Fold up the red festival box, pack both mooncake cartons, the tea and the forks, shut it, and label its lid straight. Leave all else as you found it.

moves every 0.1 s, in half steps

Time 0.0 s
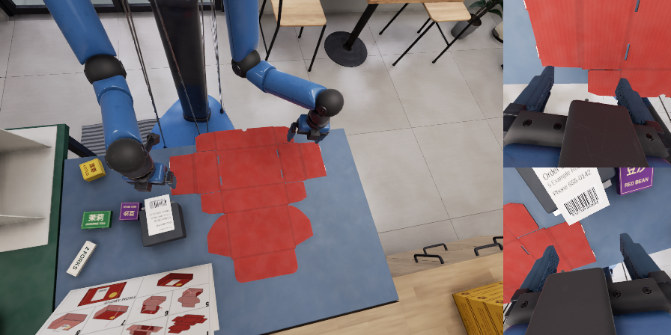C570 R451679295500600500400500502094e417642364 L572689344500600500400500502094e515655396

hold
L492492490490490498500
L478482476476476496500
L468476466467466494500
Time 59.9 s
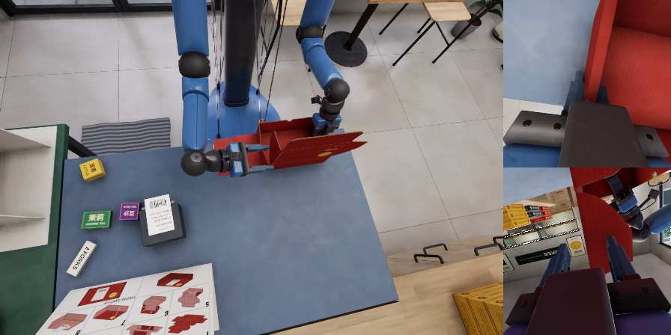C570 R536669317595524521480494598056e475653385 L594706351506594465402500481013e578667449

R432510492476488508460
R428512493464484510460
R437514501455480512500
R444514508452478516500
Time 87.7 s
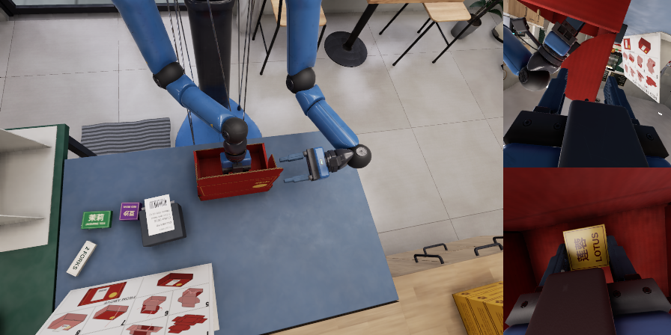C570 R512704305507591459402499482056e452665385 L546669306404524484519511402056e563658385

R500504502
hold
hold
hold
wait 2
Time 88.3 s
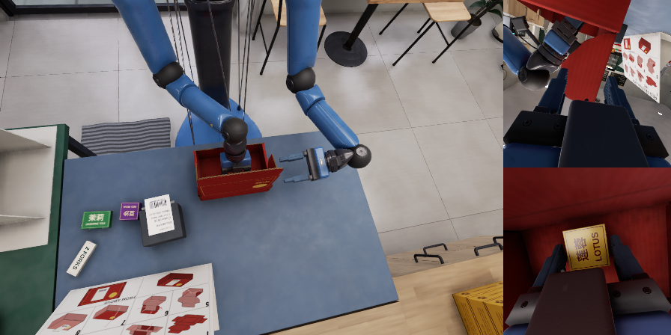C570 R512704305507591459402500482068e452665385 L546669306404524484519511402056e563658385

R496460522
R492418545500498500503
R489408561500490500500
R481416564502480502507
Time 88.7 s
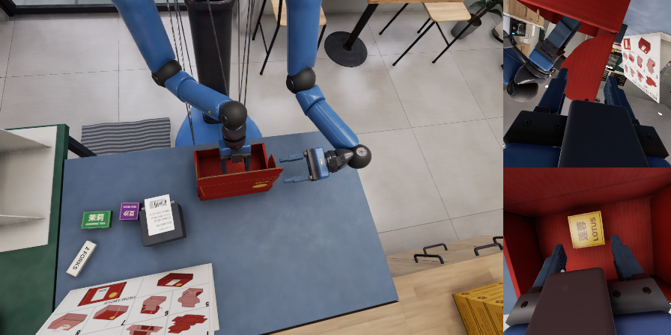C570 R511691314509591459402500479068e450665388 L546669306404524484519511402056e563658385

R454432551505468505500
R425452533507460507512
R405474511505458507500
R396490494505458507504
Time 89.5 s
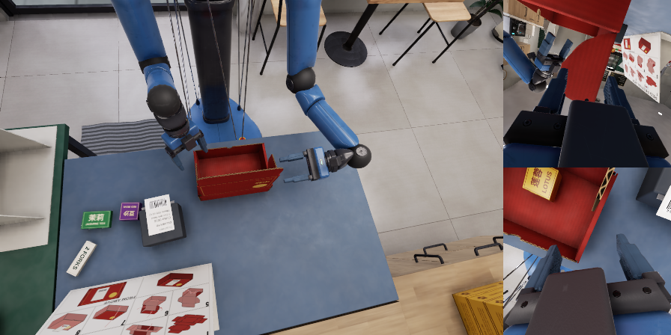C570 R476679317520594473428495431084e439667395 L546669306404524484519511402056e563658385

R407500443491460506500
R412500434488462508500
R415500428490462510500
R416500424492462513500
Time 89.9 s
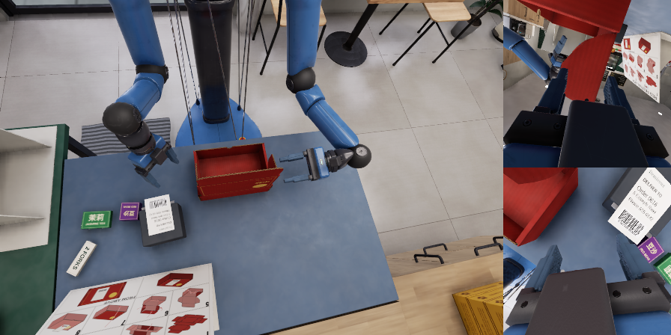C570 R454679302524594474456486411084e438666385 L546669307404524484519511402056e563658385

R418500424491462517500
R418500424493462519500
R416502426496462520500
R417510430501462518500
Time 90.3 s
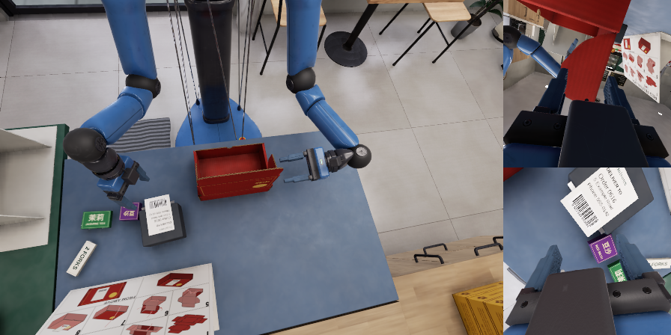C570 R436680285520595476486479403084e434662369 L546669306404524484519511402056e563658385

R429536443514466515500
R446556460525474508500
R471540479517486505500
R491514492506496503500
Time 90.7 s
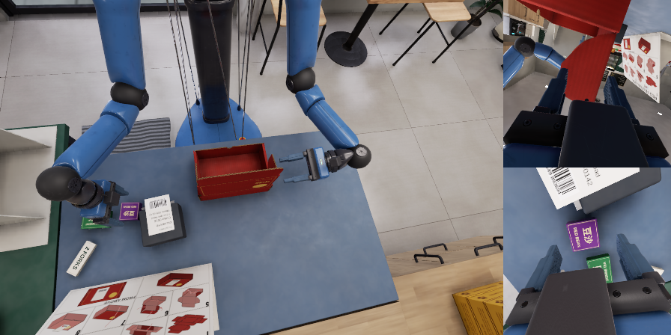C570 R425689276517598492506491401084e429655356 L546669306404524484519511402056e563658385

R500500500
hold
hold
hold
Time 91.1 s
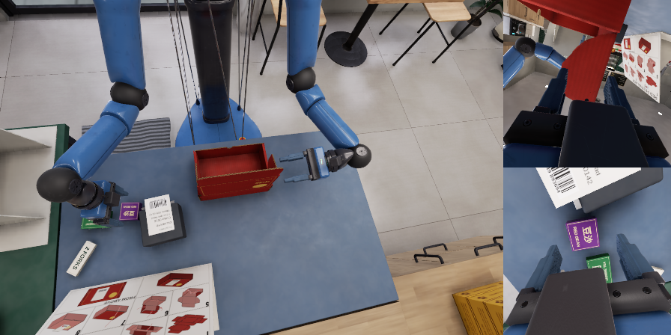C570 R425689276516598492507491401084e430655355 L546669307404524484519511402056e563658385

hold
R498500498
hold
hold
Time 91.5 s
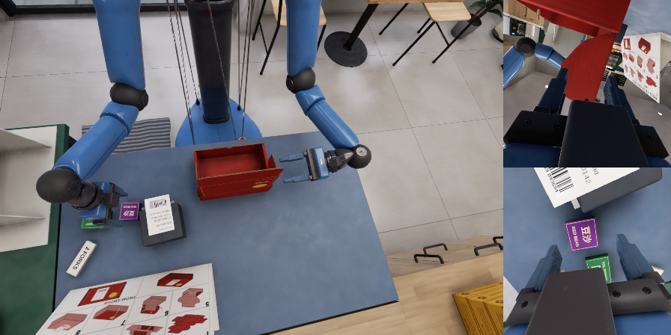C570 R424689276516598492506491401084e429655355 L546669306404524484519511402056e563658385

hold
R500528502504500499500
R500556502511498498500
R501564504513498498500
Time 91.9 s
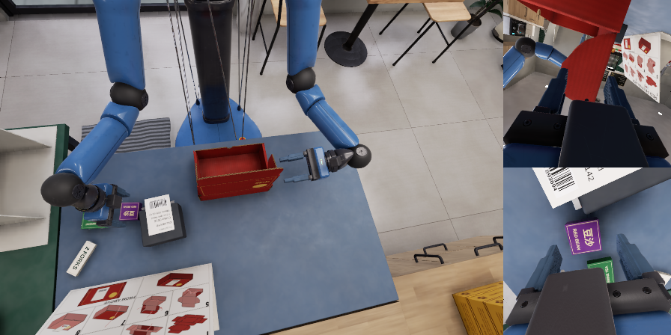C570 R424695276517598496507495400084e429655355 L546669307404524484519511402056e563658385

R502560502510498500500
R500550502
R500536502502500500500
R500518502
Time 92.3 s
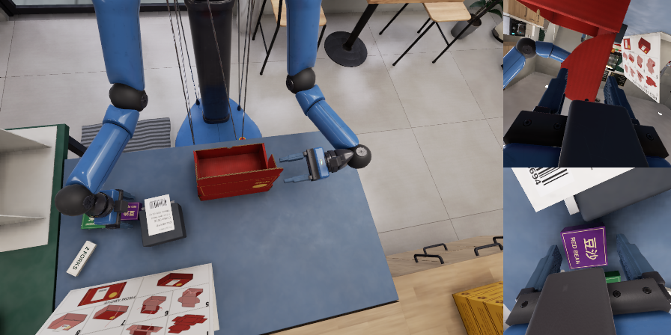C570 R425706277517598502508500400084e429655354 L546669306404524484519511402056e563658385

R500504500
hold
R500500500500500500466
hold
hold
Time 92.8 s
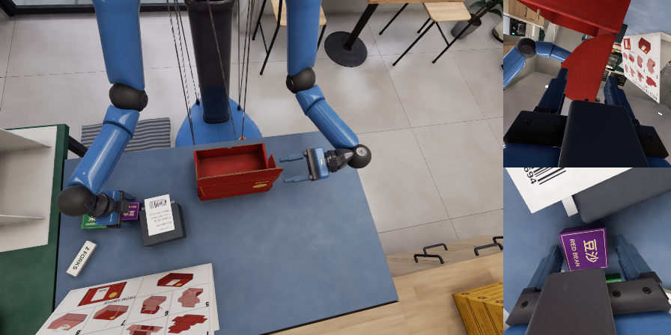C570 R425707277517598502508500400073e429655354 L546669306404524484519511402056e563658385

hold
hold
hold
hold
R500500500500500500492
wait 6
R500498502
hold
hold
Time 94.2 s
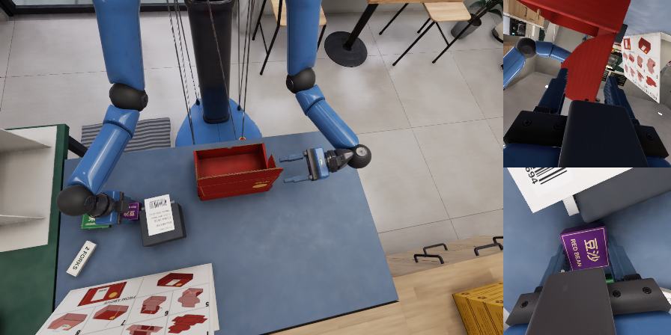C570 R425707277517598502508500400056e429655354 L546669306404524484519511402056e563658385

R492454501
R486410500496502501500
R490396500482510501500
R501404508471522501500
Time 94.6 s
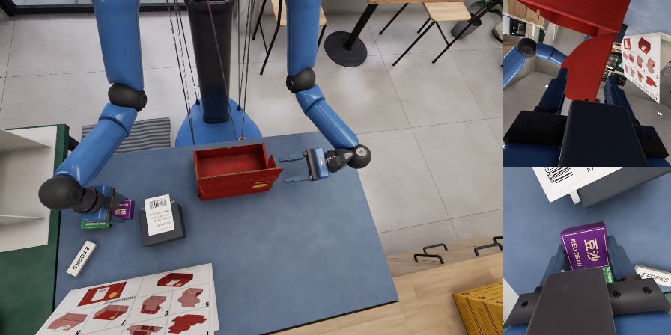C570 R423692276516598495504494400056e429655355 L546669306404524484519511402056e563658385

R528424527472534497500
R557446547479540492500
R575472560490542490500
R581490567498542487500
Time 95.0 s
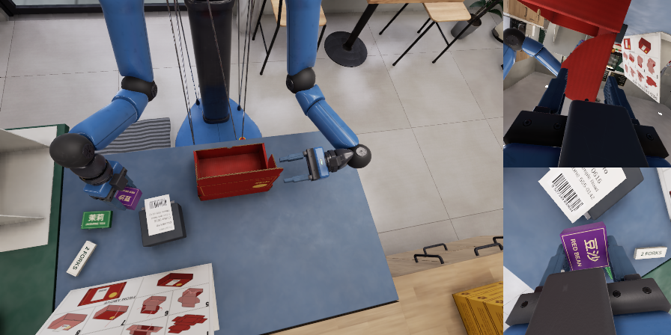C570 R433680285515596475476479405056e434662370 L546669307404524484519511402056e563658385

R583498570503542484500
R583500570505540485500
R585500570506540487500
R585500570506540487500
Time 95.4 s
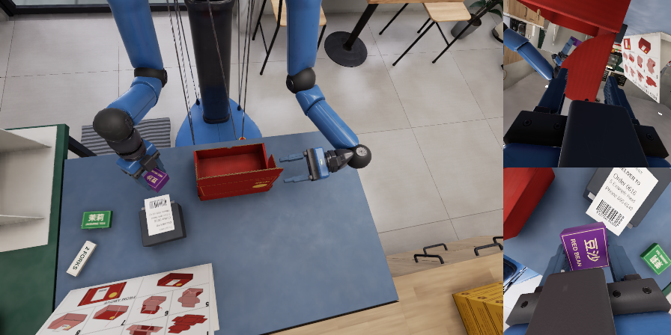C570 R451679300516595472446485417056e438666385 L546669306404524484519511402056e563658385

R585500568506540487500
R588500564506540487500
R593500557506540487500
R597500550508540487500
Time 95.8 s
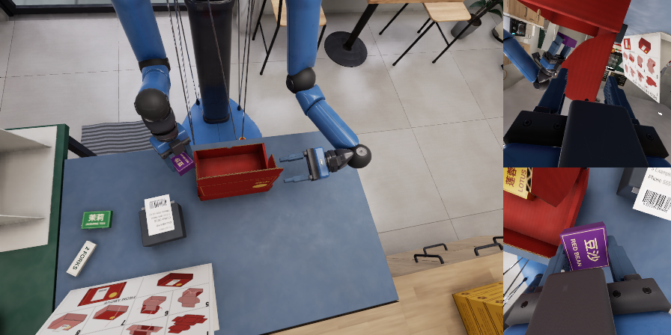C570 R470679314516594471422494437056e439667395 L546669307404524484519511402056e563658385

R601500538508540487500
R605500527508542489500
R606500521508542491500
R607504517508540491500
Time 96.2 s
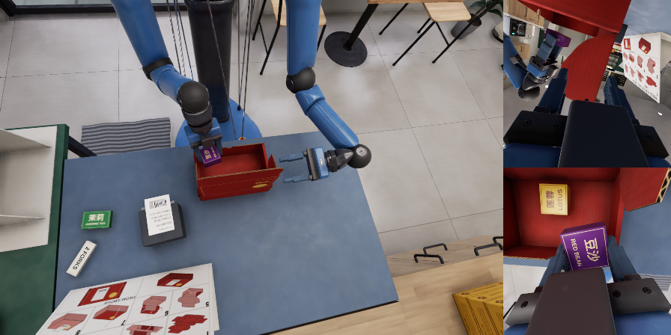C570 R492680321513595472407502464056e443666391 L546669306404524484519511402056e563658385

R600518508511532496500
R586528499514522502500
R549520497509510504500
R516506499
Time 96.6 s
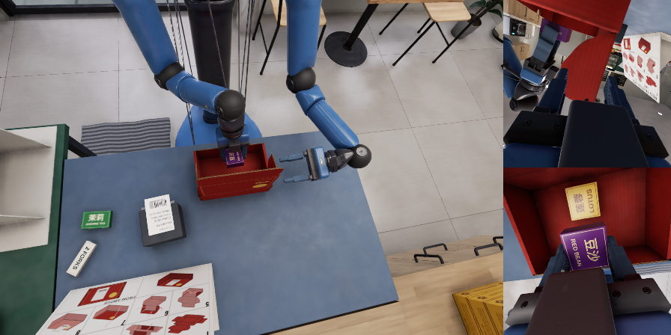C570 R509684321508597477402504481056e453664384 L546669306404524484519511402056e563658385

hold
hold
hold
hold
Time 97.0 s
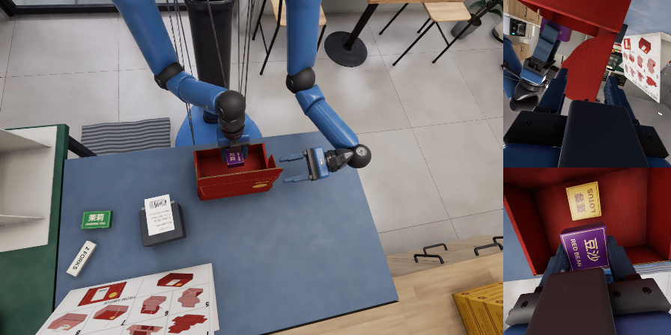C570 R509684321508597477402504481056e453664384 L546669307404524484519511402056e563658385

R500536500504502503500
R500570502507502505500
R498582502507500507500
R498576502505500505500
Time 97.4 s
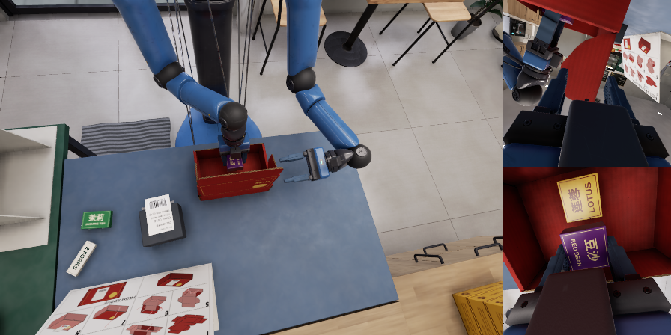C570 R509696321504598481402501482056e452665385 L546669306404524484519511402056e563658385

R498558502504502503500
R500538502502500500512
R500518500500500500500
hold
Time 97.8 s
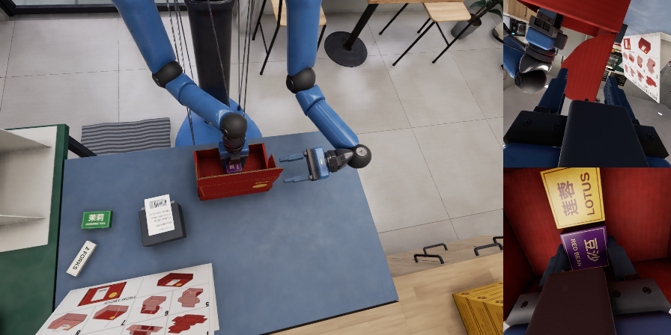C570 R509706322503599483402500483056e451665386 L546669306404524484519511402056e563658385

hold
hold
hold
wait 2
R499454508
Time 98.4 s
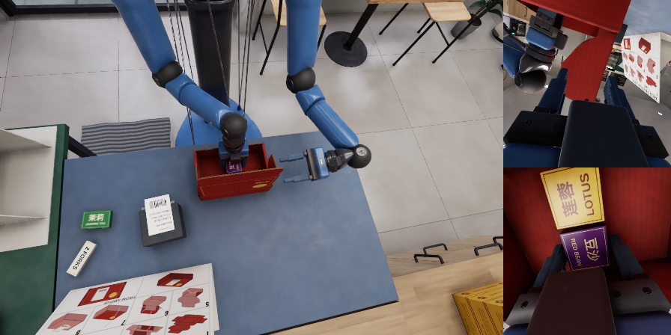C570 R509706322503598483401500483068e451665386 L546669306404524484519511402056e563658385

R498408514498498500500
R492392511491490492500
R481400505484482487505
R446428494484474489500
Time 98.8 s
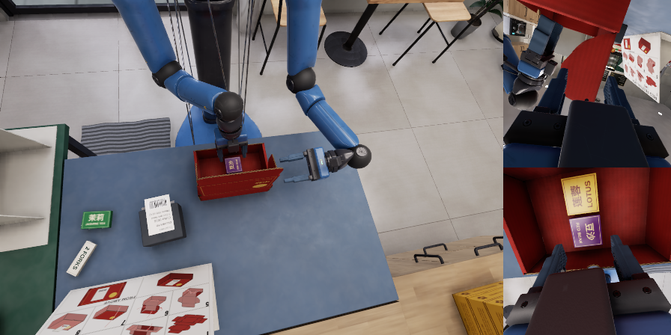C570 R507685324510597477403504476068e450665387 L546669306404524484519511402056e563658385

R413460487487468496508
R396482481492466501500
R394494481493466503512
R394500477493468505500
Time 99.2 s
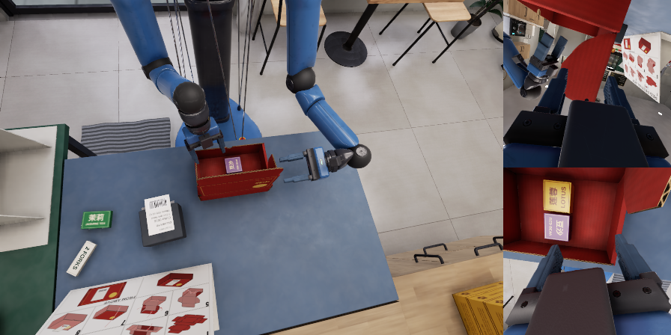C570 R486679320518595473412503452080e441667394 L546669306404524484519511402056e563658385

R395500471493468507500
R397498463493466507500
R400500456491468506500
R404500446491468506500
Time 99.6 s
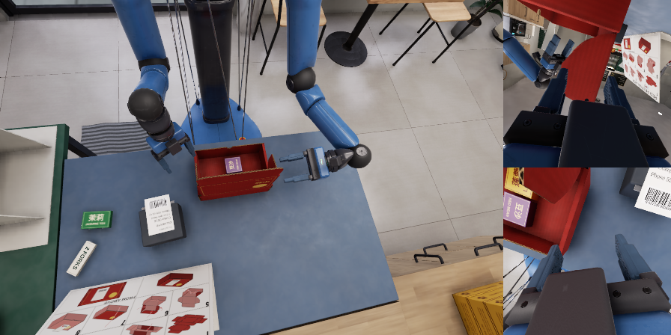C570 R464679312521594473427497432080e439667395 L546669307404524484519511402056e563658385

R407500441491468506500
R408500437491468506500
R408500437491468506500
R408498437492468509500
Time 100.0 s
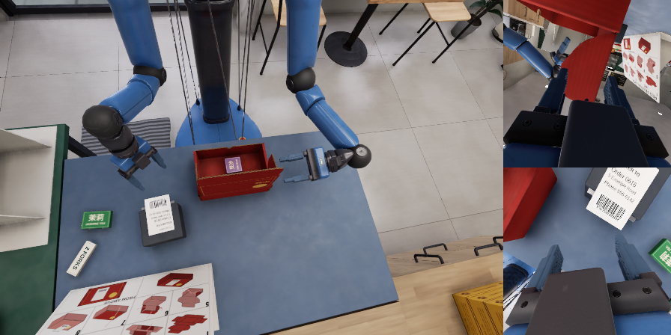C570 R444679299525593472446489416080e436665384 L546669306404524484519511402056e563658385

R407498439492468511500
R407500439492468509500
R407500439494468509500
R407498439496468511500
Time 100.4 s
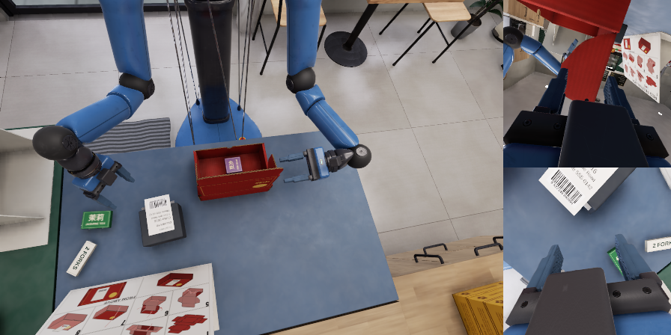C570 R424679285526593474469483406080e429661369 L546669306404524484519511402056e563658385

R409500439498466510500
R409506441503464509500
R414514446509464506500
R436532462520472500500
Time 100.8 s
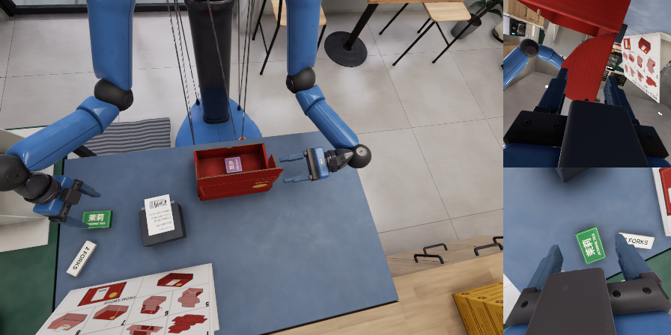C570 R405681273527595484496484401080e418651352 L546669306404524484519511402056e563658385

R459548478527478495500
R477542492523486494500
R490518498513494498500
hold
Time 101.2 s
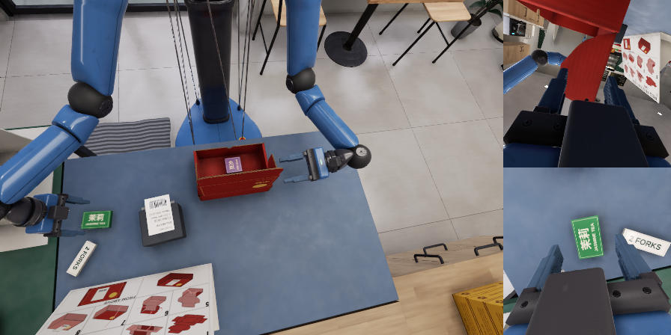C570 R399689269531595503508500400080e412641341 L546669306404524484519511402056e563658385

hold
hold
hold
R500528500
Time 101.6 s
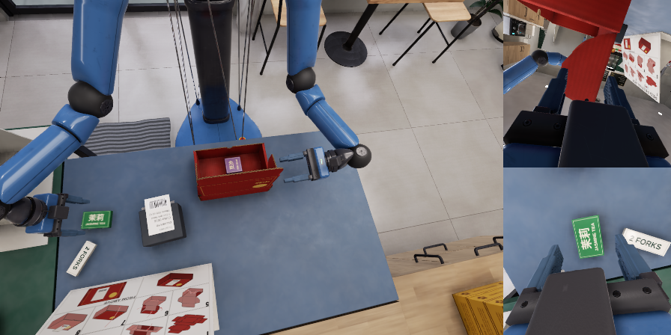C570 R399689270531595503507500400080e413641341 L546669307404524484519511402056e563658385

R500556500
R502564500500498500500
R500560500
R500550500
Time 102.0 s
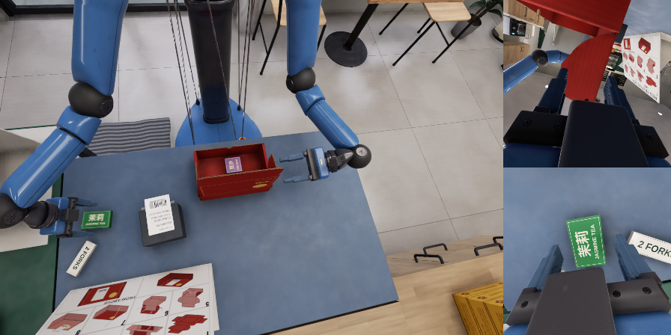C570 R399702270531595503509501400080e413642341 L546669306404524484519511402056e563658385

R500536500
R500520500
hold
hold
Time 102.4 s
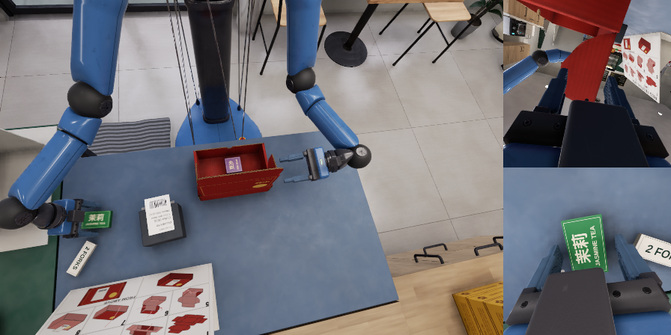C570 R399707270531595503508500400080e413641341 L546669306404524484519511402056e563658385

R500498502500500500467
hold
hold
hold
hold
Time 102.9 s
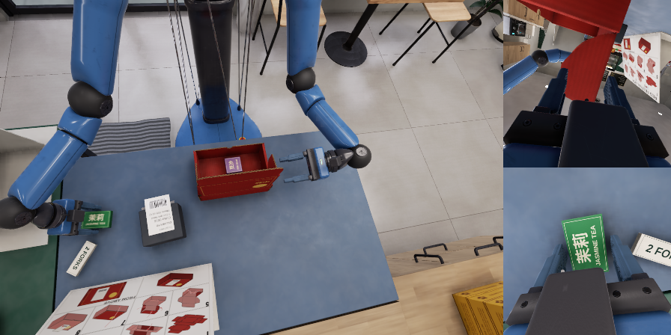C570 R399707270531595503508500400061e413641341 L546669306404524484519511402056e563658385

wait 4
R500500500500500500493
hold
hold
hold
R500500500498500500504
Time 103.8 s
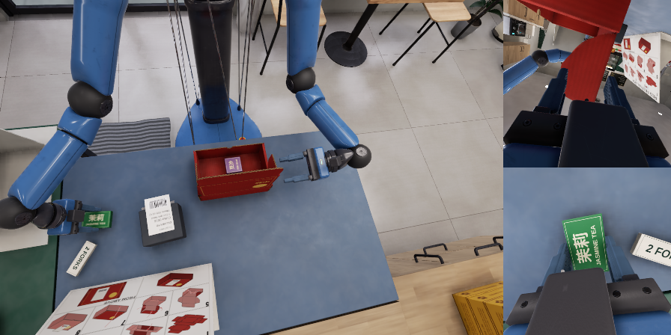C570 R399707270531595503508500400053e413641341 L546669306404524484519511402056e563658385

hold
R500500500500500500500
hold
hold
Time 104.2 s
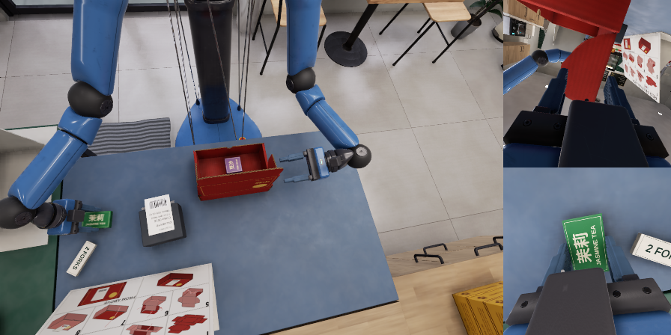C570 R399707270531595503508500400053e413641341 L546669306404524484519511402056e563658385

R486454500
R472410499500502500500
R473394501496510501500
R487402506491518503500
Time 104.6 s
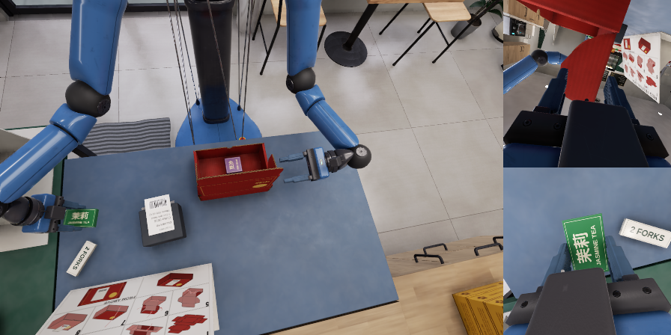C570 R394689270530596498503497400053e411641342 L546669306404524484519511402056e563658385

R512426514485526503500
R535450522479534502500
R561470535480536498500
R581484547487538496500
